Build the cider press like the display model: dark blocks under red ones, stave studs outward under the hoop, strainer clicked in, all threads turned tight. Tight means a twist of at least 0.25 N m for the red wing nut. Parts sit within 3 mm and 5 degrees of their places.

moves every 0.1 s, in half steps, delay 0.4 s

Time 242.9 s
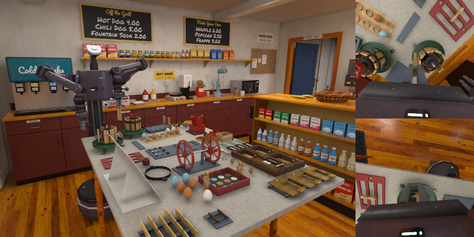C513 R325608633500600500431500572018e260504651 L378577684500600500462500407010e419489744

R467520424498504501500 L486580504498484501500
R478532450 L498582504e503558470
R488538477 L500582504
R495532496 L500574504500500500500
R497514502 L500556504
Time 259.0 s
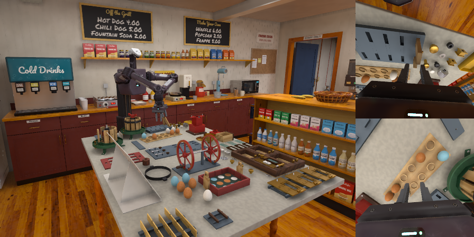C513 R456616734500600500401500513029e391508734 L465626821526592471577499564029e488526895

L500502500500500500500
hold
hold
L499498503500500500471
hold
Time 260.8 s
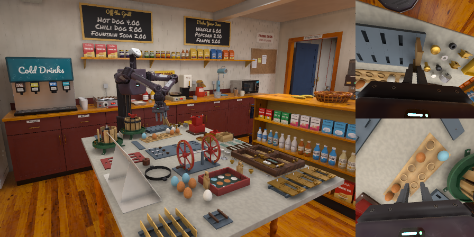C513 R456616734500600500401500513029e391508734 L468629819518596479578499563010e488528891

L518484480535502530500e453476381
L516488481529502524500e443488385
L511490484521500515500e442502406
L506492491510500508500e460506447
hold
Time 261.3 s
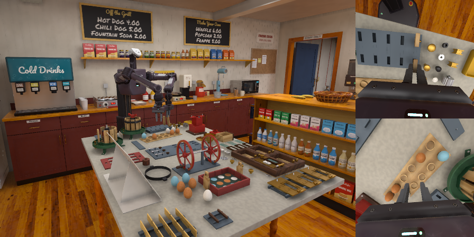C513 R456617734500600500401500513029e391508734 L474623812490599514579499561010e483522869

hold
hold
hold
hold
hold
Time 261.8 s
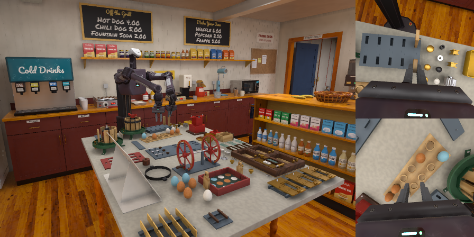C513 R456617734500600500401500513029e391508734 L477621807477593530580500560010e473520850

hold
hold
hold
L500500507
L498500508
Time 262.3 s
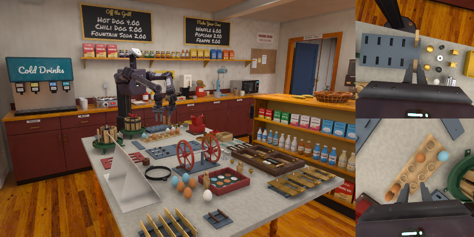C513 R456617734500600500401500513029e391508734 L477621808477593530580500560010e473520850

hold
hold
hold
L497504507
L495512508499498498500
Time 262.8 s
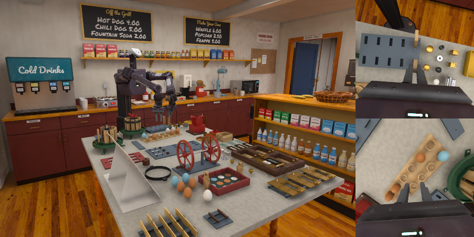C513 R456617734500600500401500513029e391508734 L477622808477593530580500560010e473520851

L495514508
L497512507
L496514505
L496518505
L496520505
L499518506
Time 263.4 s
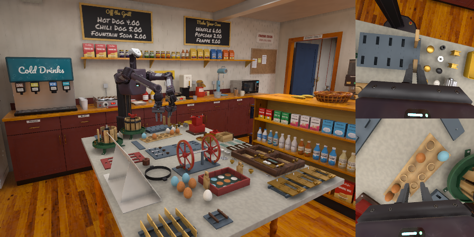C513 R456617734500600500401500513029e391508734 L476624809478593529579500561010e474521852

L499510506
hold
hold
L497502507500500500519
hold
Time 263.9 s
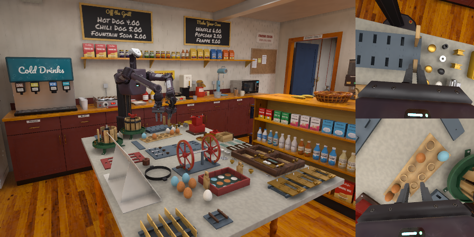C513 R456617734500600500401500513029e391508734 L476629809478593529579500561010e473525851

hold
hold
hold
hold
L499494506495500496500
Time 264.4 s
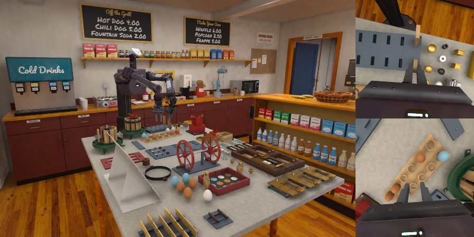C513 R456617734500600500401500513029e391508734 L476629809478593529579500561010e473525851

L499486506485502488500
L498476508477500481500
L498466508466500476500
L497466507466500476500e533464581
L495472503475500482500
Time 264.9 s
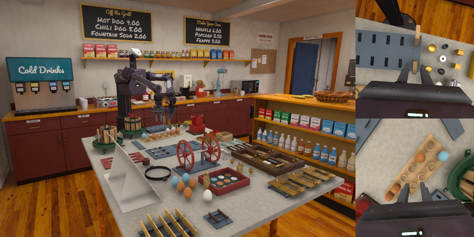C513 R456617734500600500401500513029e391508734 L476629809480594527579499561029e474524852

L496482500486500490500
hold
L498498501497500499500
hold
hold
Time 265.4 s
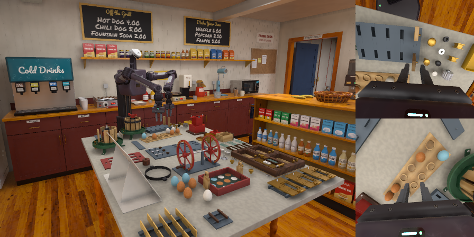C513 R456616735500600500401500513029e391509734 L476621810499600501580500561029e484515872

hold
hold
hold
hold
hold
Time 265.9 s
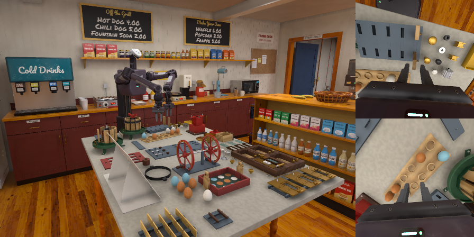C513 R456617734500600500401500513029e391509734 L476621810500600500579500561029e484515874

L499500503
L500502500
hold
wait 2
L498518501
L500536500
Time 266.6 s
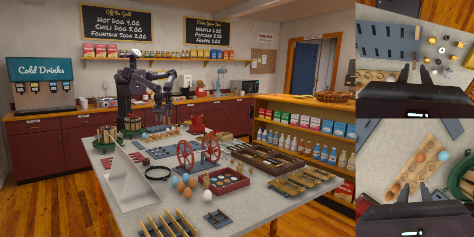C513 R456617734500600500401500513029e391509734 L476621810500600500579500561029e484515874

L498540501502500499500
L500532500
L498518501
hold
hold
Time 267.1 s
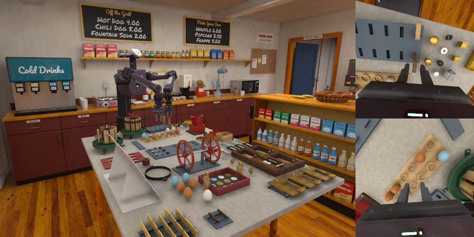C513 R456617734500600500401500513029e391509734 L476626809500600500579500561029e484518873

L498498504500500500471
hold
hold
L499500503
hold
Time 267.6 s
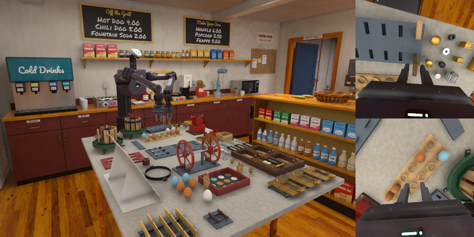C513 R456617734500600500401500513029e391509734 L476630809500600500579499561029e484521871

hold
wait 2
L499476503
L499448503
L499418503e501450516
R498496508 L500398504e498438520
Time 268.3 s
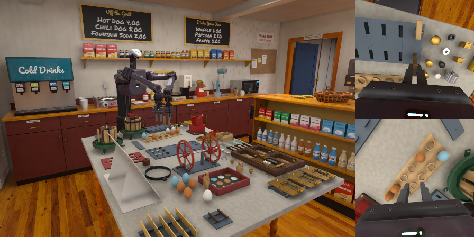C513 R456617734500600500401500513029e391509734 L476630809500600501579499561010e484521871

R500496526500494500500 L516390507e497438525
R503498550500488500500 L537398510e496448528
R504500580500482500500 L567424517e497464525
R506498602500476500500 L592448523e498476523
R508498615500472500500 L608468527e499488514
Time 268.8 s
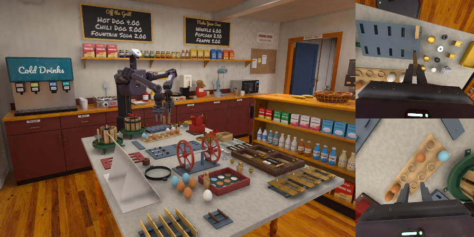C513 R456617735500600500401500513029e391509734 L476613809501600500579500561010e484511875

R506498623499470498500 L614480528e499496503
R504498624500472500500 L607486528e499500494
R506500623500472500500 L595486524e498504485
R505500622500470500500 L570488518e497504480
R504498624500470500500 L545492512
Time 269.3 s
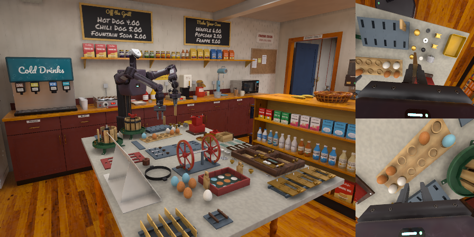C513 R458616757500600500400500494029e397507738 L497595813500600500579500561010e483501883

R506498623500470500500 L520496506
R505498622500470500500
R504498617502472499500
R503498611502474499500
R503502592500478500500
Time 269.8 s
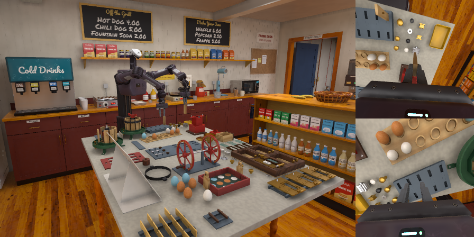C513 R460616791500600500406500466029e411507751 L520592819500600500579500561010e483501881

R503506569500484500500
R500516538502490499500
R497524514
R497518502
R497504499500500500500
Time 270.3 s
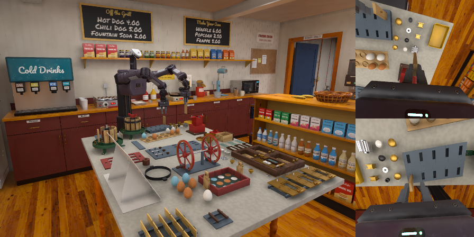C513 R462617822500600500418500443029e424509770 L521592819500600500579500561010e483501881

hold
hold
hold
hold
hold
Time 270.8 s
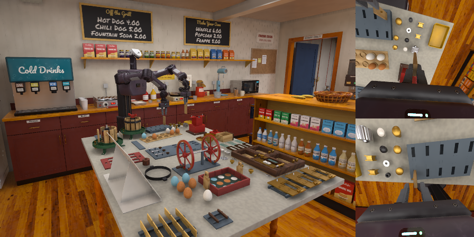C513 R462621827500600500420500440029e426512775 L521592819500600500579500561010e483501881

hold
R496500498
R497500495 L493498497
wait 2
R496498498
hold
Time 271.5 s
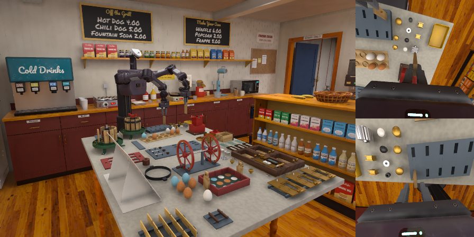C513 R463621827500600500420500440029e426512775 L521592819500600500579500561010e483501881

R497500499
R496512500
R494530499500498500500
R494538499
R494534499
R497522499
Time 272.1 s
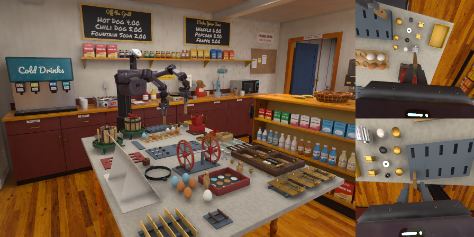C513 R462621826500600500420500440029e426512775 L520592819500600500579500561010e483501881

hold
hold
R496498498500500500471
hold
R497498499
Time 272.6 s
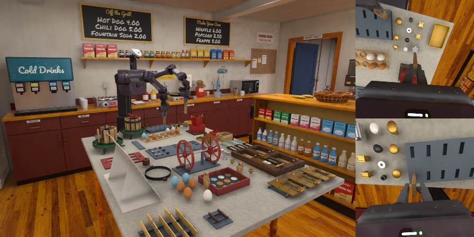C513 R462630826500600500421500439029e427517776 L520592819500600500579500561010e483501881

hold
hold
hold
hold
hold
R497474499
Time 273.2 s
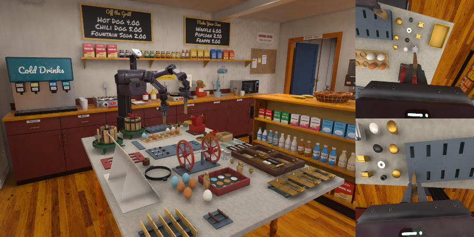C513 R462629826500600500421500439010e427517776 L520592819500600500579500561010e483501881

R497444499
R497414499
R496392500
R497380499
R497378499
R496382500
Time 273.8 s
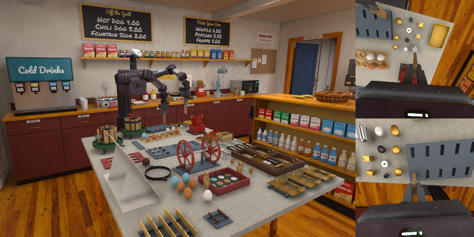C513 R462621826500600500421500439010e426514775 L521592819500600500579500561010e483501881

R497394499e473436502
R497420499e474440511
R497446499e482460509
R494474499
R496492498
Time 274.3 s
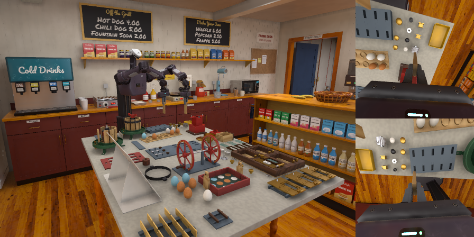C513 R462589826500600500421500439010e420495771 L520592819500600500579500561010e483501881

hold
hold
hold
hold
R497498502 L496496500
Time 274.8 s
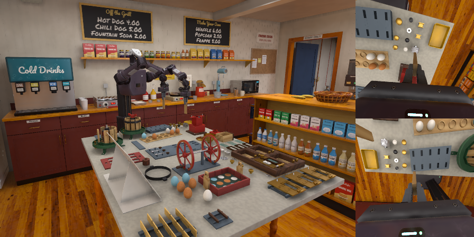C513 R462579826500600500421500439010e415486772 L520592819500600500579500561010e483501881

hold
hold
hold
B501498497
B503493490
L496498498500500500500 B505485479
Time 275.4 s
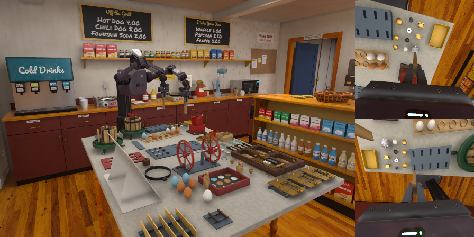C513 R462579827500600500421500439010e416486773 L520592819500600500579500561010e483501881

R495500491 B508477467
L491498489 B511469456
B513463447
B514458439
B515453433
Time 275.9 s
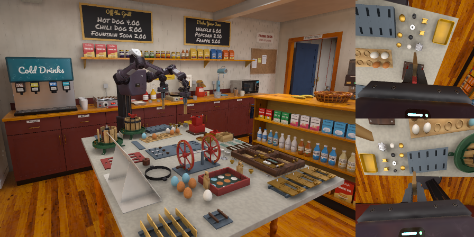C513 R460579819499600499418499442010e412486768 L518592809500600500582500557010e483501874

B516450429
B516448425
B516447423
B517447424
R495498503 B517448426
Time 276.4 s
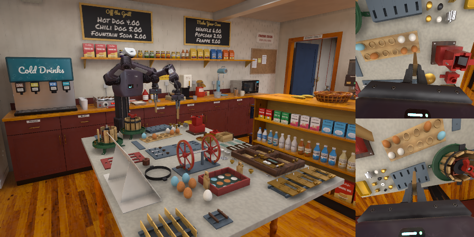C513 R443580775499600500407500462010e387486739 L497592752500600500593500537010e478501827

B516451430
B514456436
B513461443
B511466451
B509473460
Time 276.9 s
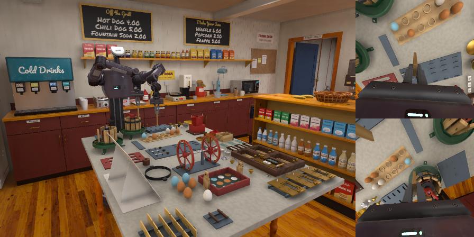C513 R407580728500600500400500491010e343486710 L452592690500600500600500509010e457501768

B507480470
B505488482
B502495493
hold
hold
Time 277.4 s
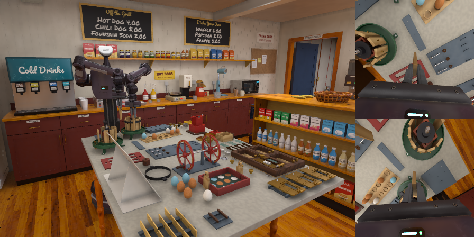C513 R376579704500600500401500510010e308486697 L413591658501600500599499489010e431501731

hold
hold
hold
hold
hold
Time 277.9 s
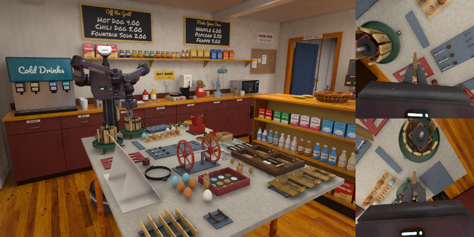C513 R374579702499600500401499512010e302486696 L410592656500600500599500488010e426501726

hold
hold
R496486498500504500500 L520498509
R492478491500512500500 L544498515
R487482475500528500500 L566498520
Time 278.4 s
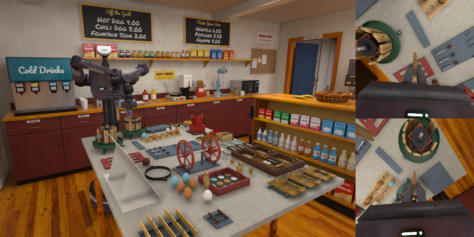C513 R373580702500600500401500512010e302486696 L409592655500600500599500487010e426501725

R479494459500546500500 L576498524
R472498440500566500500e474498492 L564498519
R465500425500580500500e471500492 L543498513
R459498415499590498500e472506489 L520496509
R457498411499596498500e477508489
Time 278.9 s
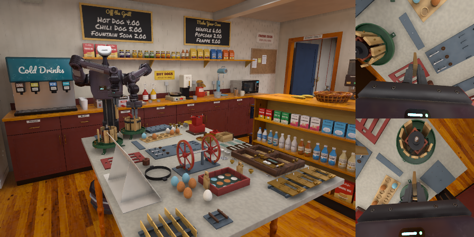C513 R371576698500600500404500528010e300485696 L420592658500600500599500487010e431501729

R458498409498600501500e483514487
R459502410498598501500e492512491 L497500502
R463510413500594500500e495516491
R466520418499590498500
R470542436497572499500
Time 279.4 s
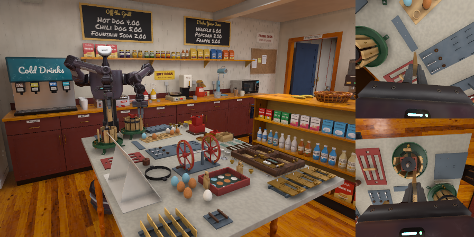C513 R362576675500600500456500590010e292486693 L429591660500600500599500487010e435501733

R475564456498550501500
R486576478500526500500
R494582494499510498500
R498584501
R498580504
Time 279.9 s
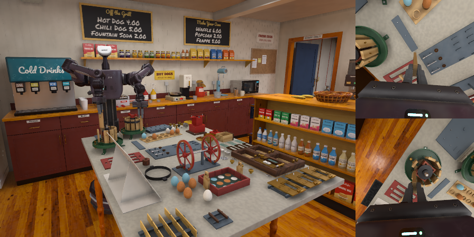C513 R353584653500600500533500594010e289493689 L429592660500600500599500487010e435501733

R498562504
R497544502500500500500
R498522504
hold
hold
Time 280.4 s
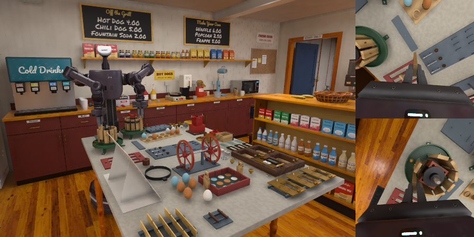C513 R352607651500600500541500591010e291506685 L429592660500600500599500487010e435501733

hold
hold
hold
hold
R496502500499500498500
R494504501
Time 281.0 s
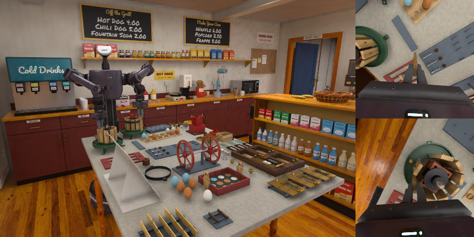C513 R352611651500600500541500591010e292510684 L429592660500600500599500487010e435501733

R495508503499500498500
R497512502
R497518502
R497520502
R498516501
R498510501
R498504504
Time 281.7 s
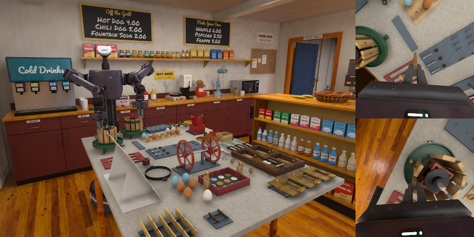C513 R352613651501600500541500591010e291511684 L429592660500600500599500487010e435501733

R498504504
hold
hold
R497504502500500500510
R497504502499500498508
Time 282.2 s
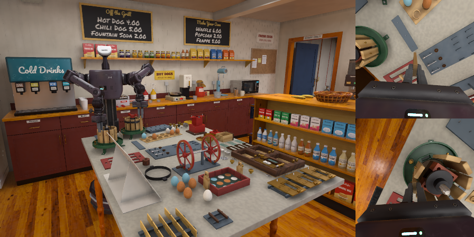C513 R352616651501600499541500591010e292513684 L429592660500600500599500487010e435501733

hold
hold
hold
hold
R498484504 L498484504
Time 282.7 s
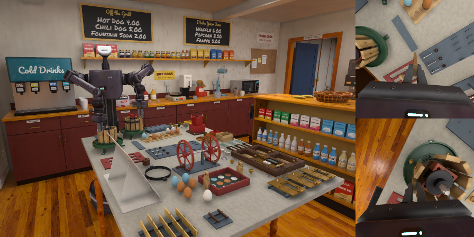C513 R352616651501600499541500591010e292513684 L429592660500600500599500487010e435501733

R495462503 L496460505500502500500
R485448498 L484442505500514500500e483470499
R465444489 L466436507500530500500e478462499
R438454475 L443446507500552500500e474464495
R411476463501500502500 L421466509500578500500e469468491
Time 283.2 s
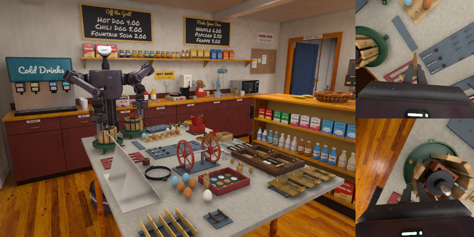C513 R352616651501600499541500591018e291513684 L429591660500600500599500487010e435500733

R396494456 L408484510500592500500
R390498451 L400494510500598500500
R390500451 L401498512500602500500
R391498452e444520501 L402498513500602500500e450478479
R392500454501500502500 L402498513501602502500e445476480
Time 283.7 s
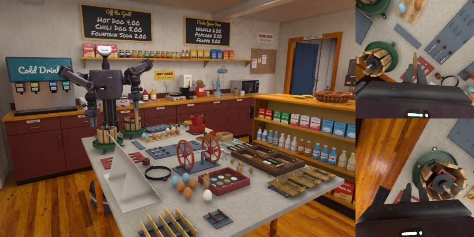C513 R340605646501600499541500591018e280505684 L418577662500600500586500449010e431490734

R393504456 L402498513500602500500e442480479
R411518463e476530499 L402498513500602500500e441482480
R435540474 L404498512501600502500e435484482
R460550485 L404500512501600502500e431484484
R484544493e509540492 L406500511499602503500e429486488
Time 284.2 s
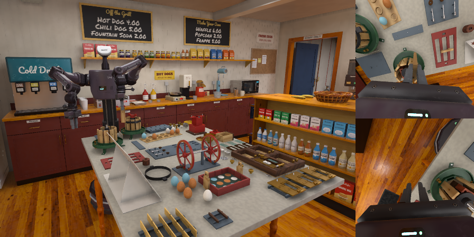C513 R309605632501600500541500591018e263507685 L391577664500600500507500400010e420484731

R498528501e506536494 L407502513499602503500
R500512504 L408508515500600500500
L417526511500588500500
L435550509499568503500e451532474
L459570506499546503500e481556462
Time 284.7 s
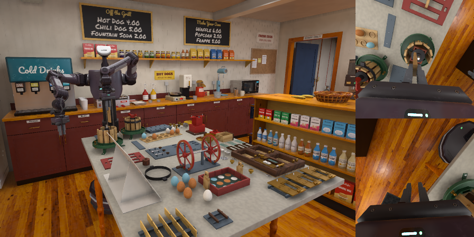C513 R293615624500600500541499591018e259515685 L363577666500600501421501439010e403478728

L483582503499524503500e499570456
L497586502e505576459
L500586504e507580463
L503574505e503572470
R499498506 L500556504499500498500e497554480
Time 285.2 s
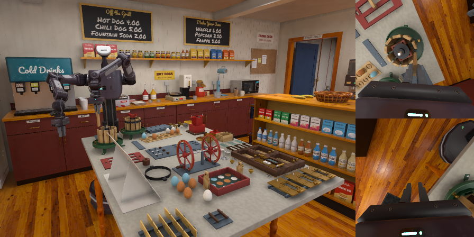C513 R293617625500600500541500591018e258517684 L343587669500600501400500508010e388482722

L500534504e497538488
hold
L504500502
hold
hold
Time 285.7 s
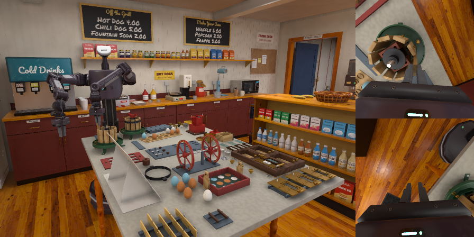C513 R293617624500600500541500591018e258517684 L342609669500600501401500511010e390500714

hold
hold
hold
R502496503 L503498505
R505496504 L505498504
